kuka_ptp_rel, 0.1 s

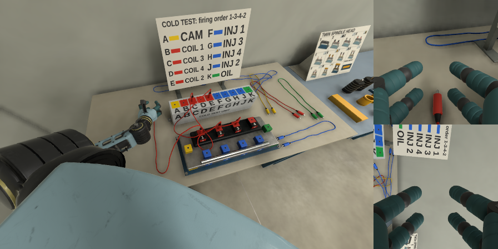R joints 76 96 -60 114 144 -36 -50, 510 -289 1237, 70 69 -21, 9 21 97, 30, tips 19 -23 131, 19 23 131, -19 23 131, -19 -23 131. L joints -36 44 -5 130 -37 -56 172, 431 377 881, 84 40 -36, 43 -90 0, 29, tips 19 23 131, 19 -23 131, -19 -23 131, -19 23 131. Torso joints 706. Base. Head 25 58. Camera 114 28 1391, 48 22 -85, 42 -91 0

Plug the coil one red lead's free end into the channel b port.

R: GRIP(30.1)
L: PTP_REL {A1 0.08, A2 -0.11, A3 -0.11, A4 -0.26, A5 -0.18, A6 0.16, A7 0.12}
L: GRIP(23.3)
L: SET_thumb({thumb_x 0.0, thumb_y -5.4, thumb_z 0.0})
L: SET_index({index_x 0.0, index_y 5.3, index_z -0.1})
L: SET_middle({middle_x 0.0, middle_y 5.5, middle_z -0.1})
L: SET_ring({ring_x 0.0, ring_y -4.9, ring_z 0.0})
